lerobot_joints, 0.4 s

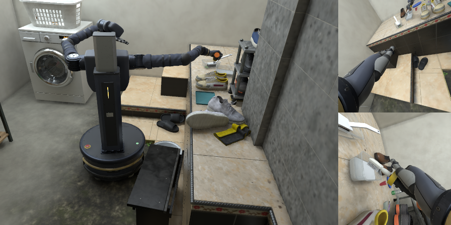R joints 59 103 -65 68 29 -56 43, 274 -933 821, -35 -62 -70, 51 -76 41, 0, tips 65 96 78, 21 42 88, 5 38 83, -11 38 76, -29 41 67. L joints 95 20 -74 80 111 -66 -14, 537 -65 856, -10 -16 -98, -24 96 -14, 28, tips 55 -104 75, 27 -140 101, 4 -154 102, -18 -145 98, -40 -123 85. Torso joints 399. Base. Camera -1687 -96 1564, 83 -18 -53, -17 -98 6
{"right_j1.pos": 58.7, "right_j2.pos": 102.7, "right_j3.pos": -64.5, "right_j4.pos": 68.4, "right_j5.pos": 28.7, "right_j6.pos": -56.4, "right_j7.pos": 42.6, "right_grip.pos": 0, "right_thumb_x.pos": 65.3, "right_thumb_y.pos": 96.0, "right_thumb_z.pos": 78.2, "right_index_x.pos": 20.9, "right_index_y.pos": 41.7, "right_index_z.pos": 88.0, "right_middle_x.pos": 4.8, "right_middle_y.pos": 37.6, "right_middle_z.pos": 82.6, "right_ring_x.pos": -11.3, "right_ring_y.pos": 37.7, "right_ring_z.pos": 76.2, "right_little_x.pos": -28.5, "right_little_y.pos": 41.2, "right_little_z.pos": 67.5, "left_j1.pos": 95.4, "left_j2.pos": 19.9, "left_j3.pos": -74.5, "left_j4.pos": 79.7, "left_j5.pos": 110.6, "left_j6.pos": -66.2, "left_j7.pos": -14.0, "left_grip.pos": 29, "left_thumb_x.pos": 55.1, "left_thumb_y.pos": -103.7, "left_thumb_z.pos": 74.6, "left_index_x.pos": 26.6, "left_index_y.pos": -140.4, "left_index_z.pos": 100.8, "left_middle_x.pos": 4.4, "left_middle_y.pos": -153.6, "left_middle_z.pos": 102.0, "left_ring_x.pos": -17.9, "left_ring_y.pos": -145.1, "left_ring_z.pos": 97.6, "left_little_x.pos": -39.8, "left_little_y.pos": -122.7, "left_little_z.pos": 85.0, "t1.pos": 399.3, "forward.pos": 0.0, "left.pos": 0.0, "turn_left.pos": 0.0}

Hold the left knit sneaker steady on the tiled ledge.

{"right_j1.pos": 64.1, "right_j2.pos": 114.0, "right_j3.pos": -71.1, "right_j4.pos": 98.7, "right_j5.pos": 23.8, "right_j6.pos": -63.0, "right_j7.pos": 59.8, "right_grip.pos": 0, "right_thumb_x.pos": 64.1, "right_thumb_y.pos": 95.4, "right_thumb_z.pos": 80.0, "right_index_x.pos": 21.4, "right_index_y.pos": 40.4, "right_index_z.pos": 81.8, "right_middle_x.pos": 4.8, "right_middle_y.pos": 37.8, "right_middle_z.pos": 76.9, "right_ring_x.pos": -11.3, "right_ring_y.pos": 37.8, "right_ring_z.pos": 72.7, "right_little_x.pos": -28.5, "right_little_y.pos": 41.5, "right_little_z.pos": 66.0, "left_j1.pos": 95.4, "left_j2.pos": 20.0, "left_j3.pos": -74.5, "left_j4.pos": 79.8, "left_j5.pos": 110.6, "left_j6.pos": -66.2, "left_j7.pos": -13.9, "left_grip.pos": 29, "left_thumb_x.pos": 55.8, "left_thumb_y.pos": -103.8, "left_thumb_z.pos": 74.7, "left_index_x.pos": 27.1, "left_index_y.pos": -143.1, "left_index_z.pos": 97.1, "left_middle_x.pos": 4.5, "left_middle_y.pos": -152.7, "left_middle_z.pos": 102.1, "left_ring_x.pos": -17.8, "left_ring_y.pos": -145.2, "left_ring_z.pos": 97.5, "left_little_x.pos": -39.8, "left_little_y.pos": -122.7, "left_little_z.pos": 84.9, "t1.pos": 399.1, "forward.pos": 0.2, "left.pos": 0.0, "turn_left.pos": 0.0}
